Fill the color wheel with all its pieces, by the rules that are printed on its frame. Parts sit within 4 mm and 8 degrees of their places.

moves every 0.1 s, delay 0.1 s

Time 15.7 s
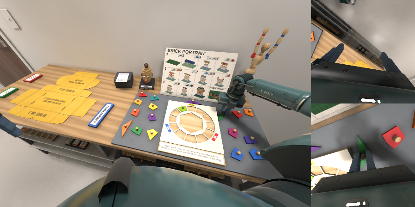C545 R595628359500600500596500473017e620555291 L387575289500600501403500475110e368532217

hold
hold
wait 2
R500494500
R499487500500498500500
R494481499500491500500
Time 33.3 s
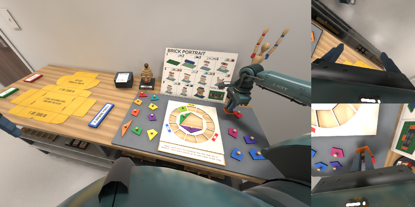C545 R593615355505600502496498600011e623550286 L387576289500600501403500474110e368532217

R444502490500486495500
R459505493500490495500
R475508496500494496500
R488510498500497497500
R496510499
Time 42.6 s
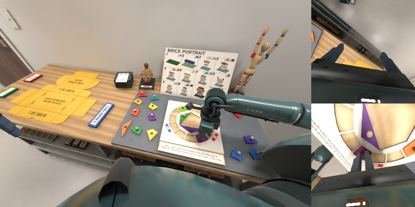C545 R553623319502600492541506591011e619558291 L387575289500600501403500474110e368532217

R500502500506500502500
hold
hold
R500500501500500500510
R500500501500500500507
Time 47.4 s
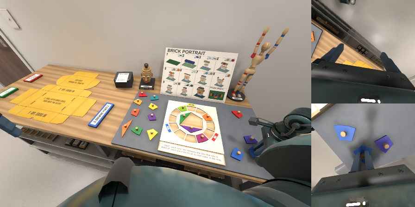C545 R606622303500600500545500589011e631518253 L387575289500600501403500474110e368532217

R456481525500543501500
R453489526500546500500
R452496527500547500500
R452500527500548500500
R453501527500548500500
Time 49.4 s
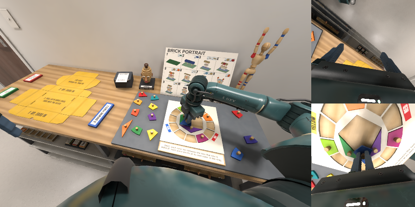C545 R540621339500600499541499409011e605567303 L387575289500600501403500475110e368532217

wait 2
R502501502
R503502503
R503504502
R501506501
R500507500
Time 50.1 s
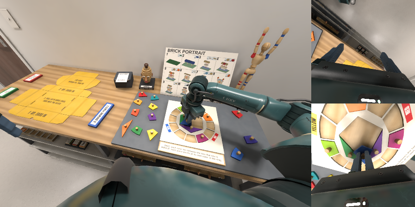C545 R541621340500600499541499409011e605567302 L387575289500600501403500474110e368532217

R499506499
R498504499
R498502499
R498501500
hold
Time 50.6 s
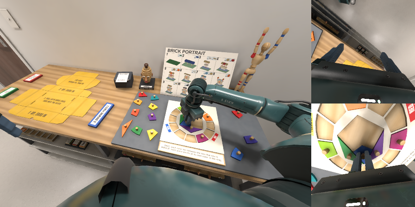C545 R540624340500600499541499409011e605568302 L387575289500600501403500474110e368532217

hold
hold
R499501500500500500510
R499501500500500500507
hold
hold
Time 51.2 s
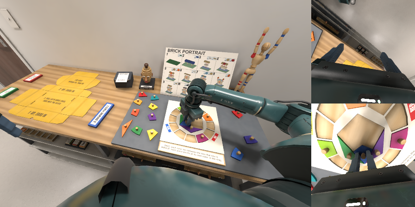C545 R540624340500600499541499409018e605568302 L387575289500600501403500474110e368532217

R503497500501501500510
R506491501
R517487504500502500500
R532485508500503500500
R550489512500505500500
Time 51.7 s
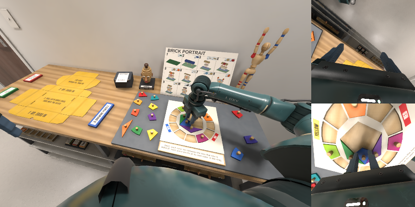C545 R545620341500600500539500408028e607566301 L387575289500600501403500474110e368532217

R563495515500506500500
R570499517500507500500
R573499518500508500500
R573500517500508500500
R573500518500508500500
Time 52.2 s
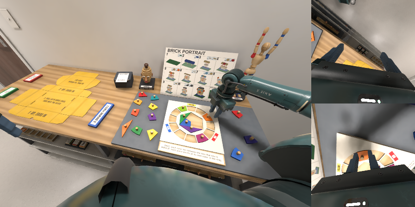C545 R575618349500600499529499404028e620555290 L387575289500600501403500475110e368532217

R571500517500507500500
R567499516501507500500
R556500513501506499500
R540502509500504499500
R523504506500502500500
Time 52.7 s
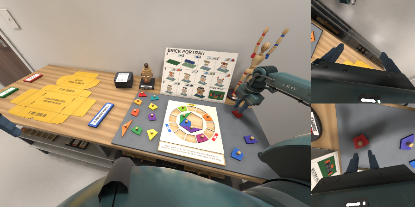C545 R611618358500600500516500401028e624551285 L387575289500600501403500474110e368532217

R510505503
R503504501
R500503501
hold
hold
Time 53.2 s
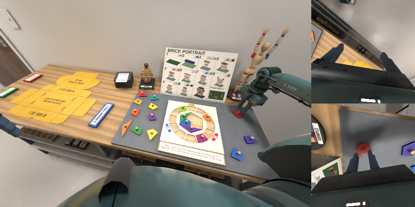C545 R617620360500600500514500401028e623552286 L387575289500600501403500474110e368532217

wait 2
R500506500
R501511500
R501515500
R501515500500500500489
R500512500
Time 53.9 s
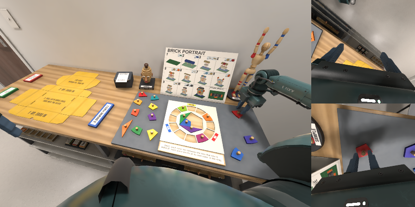C545 R618624360500600500514500401028e622554287 L387575289500600501403500475110e368532217

R500507500
R500503500
hold
hold
R500500500500500500483
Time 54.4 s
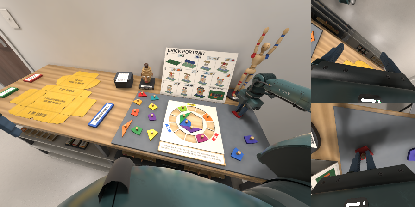C545 R618627360500600500514500401017e622555287 L387575289500600501403500475110e368532217

hold
hold
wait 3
R497494498500498500500
R493487496500494500500
R486480491500484500500
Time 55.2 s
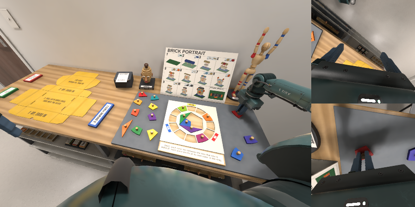C545 R617627360500600500515500401011e622555287 L387575289500600501403500474110e368532217

R477478486500473500500
R467484480500463500500
R461492476500457500500
R458498474498453499500
R457500473497452499500
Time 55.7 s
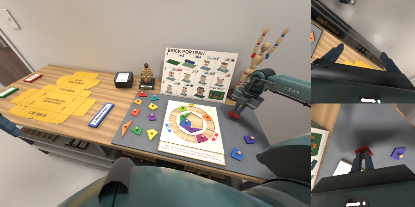C545 R604618351501600500563500422011e626548281 L387575289500600501403500474110e368532217

R458501473496452499500
R459500473496452499500
R458500473495452498500e495506509
R458500473494453498500e493507513
R460500475493456499500e491511515
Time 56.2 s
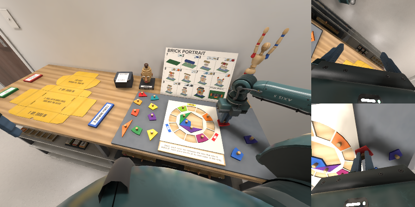C545 R582618336505600496600495500011e626549282 L387575289500600501403500474110e368532217

R466501478493461500500
R476502484494472499500
R485502490495483499500
R493503495497492499500
R497504498
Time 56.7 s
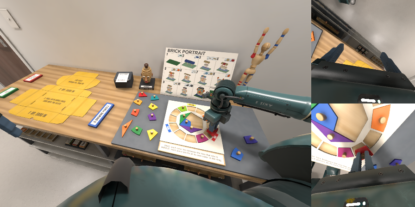C545 R567619326512599490582496558011e621555288 L387575289500600501403500475110e368532217

R500504499
R500503500500500500500
hold
hold
hold
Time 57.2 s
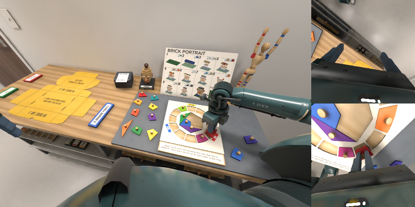C545 R566620325513599490580496560011e620556289 L387575289500600501403500474110e368532217

R499503500
R499506500
R498507500
R498505501
R497503503
R496502504501500501500
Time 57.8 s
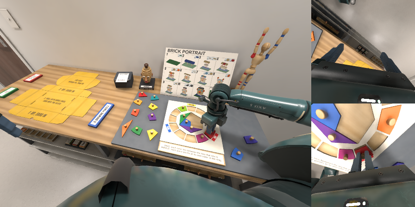C545 R565623325513599489580496560011e620557290 L387575289500600501403500474110e368532217

R497501503504500504500
R499502501506500506500
R500503501507500508500
R501503500507500507500
R500502500505500504500
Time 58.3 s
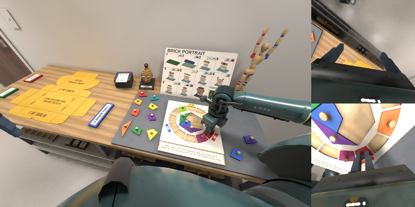C545 R564624326507600495580498560011e622555287 L387575289500600501403500474110e368532217

hold
hold
R500500500
hold
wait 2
R500500500500500500510
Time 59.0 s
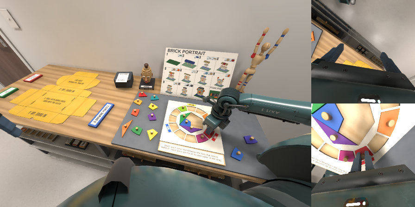C545 R565624326502600500580499560011e624553284 L387575289500600501403500474110e368532217

R500500500500500500507
R500500500500500500511
R500496500
R500491500
R503488500
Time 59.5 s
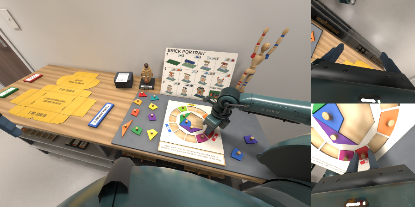C545 R565623326502600500580499560027e624553284 L387575289500600501403500474110e368532217

R507487499
R519490497500499500500
R533496495
R549500494500499501500
R559500492500499501500
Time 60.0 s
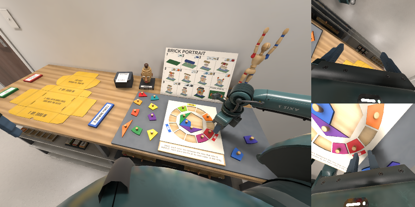C545 R575618324501600500580499560027e628545278 L387575289500600501403500475110e368532217

R564500491500498500500
R564500491500498500500
R557501492
R547501494500499500500
R532503495
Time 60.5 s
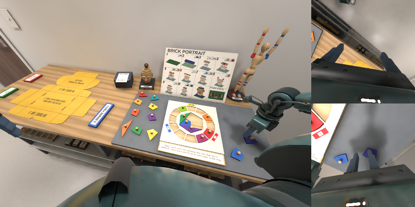C545 R604619321500600500578500562027e632526262 L387575289500600501403500474110e368532217

R517504497
R506504499
R502503500500500500500
hold
hold
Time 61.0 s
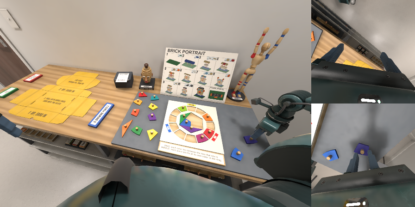C545 R613620320500600500578500563027e631524260 L387575289500600501403500474110e368532217

hold
R498506500
R498512499
R499515499
R500514499500500500489
R499511500
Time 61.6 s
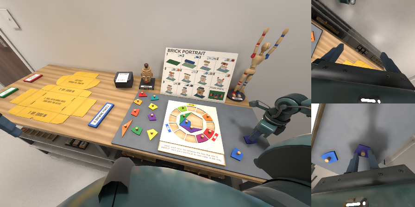C545 R613624320500600500578500563027e631526262 L387575289500600501403500474110e368532217

R500508500
hold
hold
hold
R500500500500500500483
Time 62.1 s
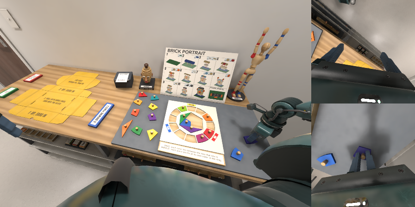C545 R613628320500600500578500563016e632527263 L387575289500600501403500474110e368532217

hold
hold
hold
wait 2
R496493500500501500500
R490486501500503500500
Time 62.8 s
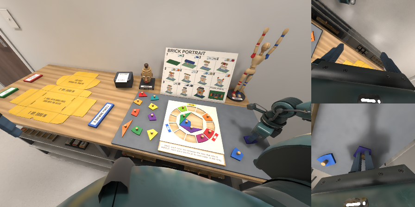C545 R612628319500600500578500563011e632527263 L387575289500600501403500474110e368532217

R477477502500507500500e501500494
R463473502500511500500e501503497
R449474503500515500500
R439481504499518500500
R434489505499520501500
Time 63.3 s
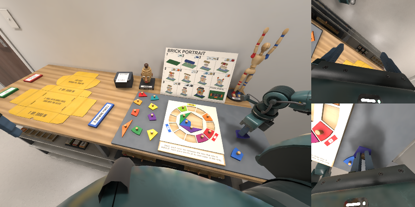C545 R598617320500600500587500550011e632528263 L387575289500600501403500474110e368532217

R433496504498521502500
R433500503497521502500
R432501503497521502500
R432501504497521502500
R433501503496520502500e464541546
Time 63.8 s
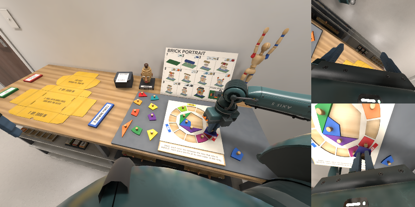C545 R559614322498600496599503512011e625549282 L387575289500600501403500474110e368532217

R437502503496519502500
R445504503496517502500
R460508501496512502500
R474511500497508501500
R488512500498504501500
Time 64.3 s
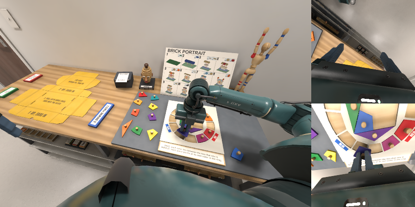C545 R531616322493599490598505483011e606567301 L387575289500600501403500475110e368532217

R496512500
R500508500500500501500
R500505500
hold
hold
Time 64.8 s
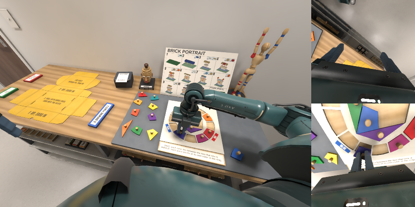C545 R529621323492599489598506481011e604570302 L387575289500600501403500475110e368532217

hold
R501500501
R501501502
R501503502500501501500
R501505501
R501505501500500500500
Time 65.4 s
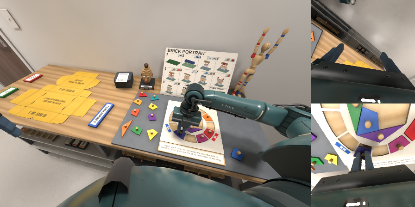C545 R530622323491599489598507480011e604570301 L387575289500600501403500474110e368532217

R501504501
R502503503
R504502504501500499500
R503502503504500496500
R501502501507500494500
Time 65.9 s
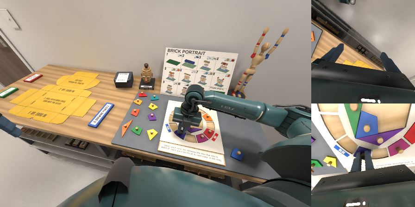C545 R531623324492599490598506480011e604570301 L387575289500600501403500474110e368532217

R501503501508500493500
R500503500507500493500
hold
hold
hold
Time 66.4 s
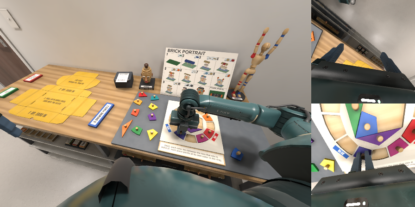C545 R530624324501600500598499481011e602572303 L387575289500600501403500474110e368532217

R501500501501500500510
R501500501501500500507
hold
hold
R499497499500500500510
R499492499
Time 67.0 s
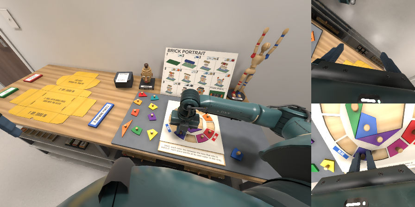C545 R531624324501600501598499481018e602572303 L387575289500600501403500474110e368532217

R500488500
R501486500
R506488497
R515494494
R531499489
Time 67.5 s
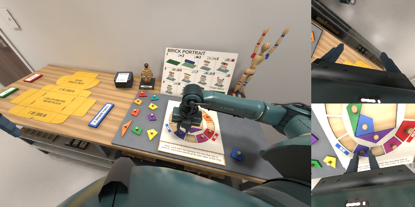C545 R532619324501600501598499481028e603569303 L387575289500600501403500474110e368532217

R547501482
R560500477
R567500474
R569500473499500500500
R569500473
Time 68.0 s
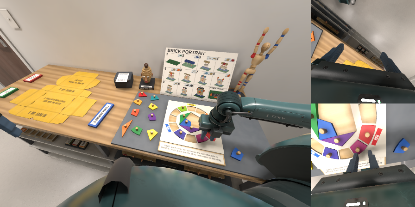C545 R560619313501600501598499481028e624553284 L387575289500600501403500474110e368532217

R564500476
R554501479e504447457
R540502485500500501500e498466471
R523504492
R511504496
